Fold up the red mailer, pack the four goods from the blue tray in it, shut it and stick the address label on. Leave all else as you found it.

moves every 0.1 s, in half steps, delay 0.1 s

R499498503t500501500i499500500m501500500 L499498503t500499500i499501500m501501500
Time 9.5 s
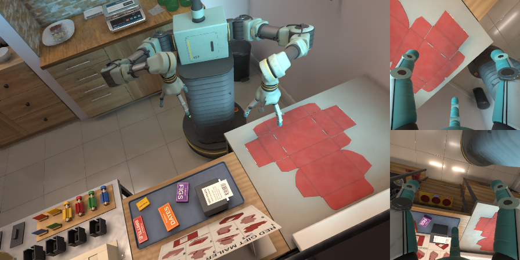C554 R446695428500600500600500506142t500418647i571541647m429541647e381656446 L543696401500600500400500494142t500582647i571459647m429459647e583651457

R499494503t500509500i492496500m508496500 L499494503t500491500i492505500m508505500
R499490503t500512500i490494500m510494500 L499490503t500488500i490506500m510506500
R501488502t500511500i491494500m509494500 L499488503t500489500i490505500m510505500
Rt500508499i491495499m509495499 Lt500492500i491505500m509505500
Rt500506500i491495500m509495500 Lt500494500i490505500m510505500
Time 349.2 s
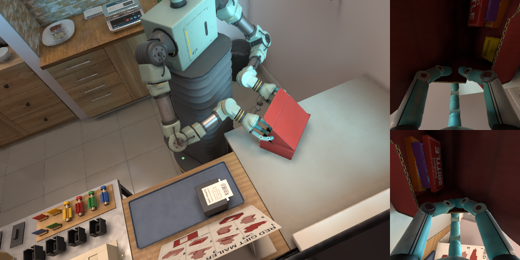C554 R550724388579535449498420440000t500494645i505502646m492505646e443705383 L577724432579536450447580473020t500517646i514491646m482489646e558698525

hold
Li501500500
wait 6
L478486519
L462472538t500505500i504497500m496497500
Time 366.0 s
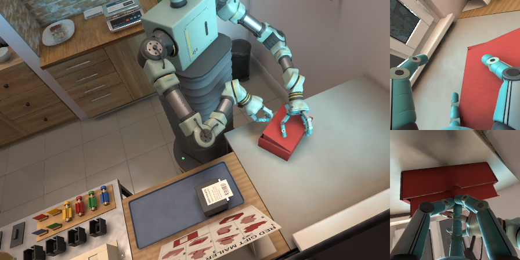C554 R551724414567572481571445544010t500487646i513503647m493509646e472681367 L581725388498545411403522513114t500565647i556467647m444467647e570687509

R458464464 L492508506489500481500
R455462461 L493508505489498481500
R454460459e459464457 L493508505489498481500
R455462461 L493508505489498479500
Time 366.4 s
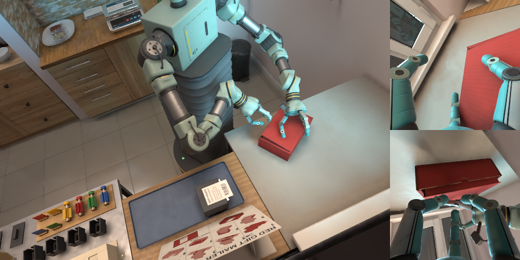C554 R545719409567572481571445543031t500476646i520511647m480512647e466678362 L580725389502540408406532512114t500565647i556467647m444467647e567691511

R458464464 L493506505489498479500
R464468468 L493508505490500478500
R468472472 L493506505489500481500m499501499
R479480481
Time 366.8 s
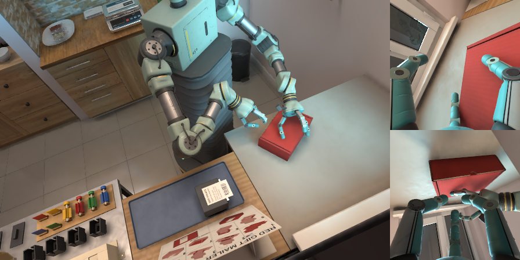C554 R538714403567572481571445544031t500476646i520512647m480512647e460674356 L579726389506534406409541510114t500565647i556467647m444468647e563694513

R487488490 L498506505495498489500
hold
R497496499 Lm501499501
hold
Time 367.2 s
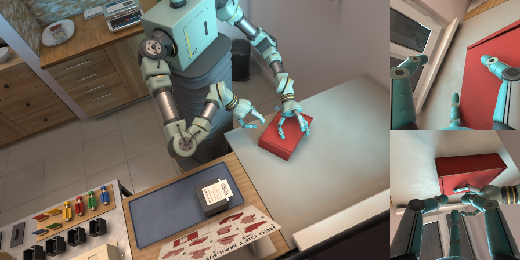C554 R535712400567572481571445544031t500476646i520512647m480512647e457671354 L578726390507530405411546508113t500563647i556467647m443468646e561696514

Lt500503501
R500498500 L503506501t500502500i499501500m501501500
R505500487498508496500 L503498492505504502500t500498500i495503500m504503500
R512502468498518490500 L505486482511512510500t500494500i491506501m509506501
R518504451498526486500 L508472473517518519500t500502500i501500500m499500500
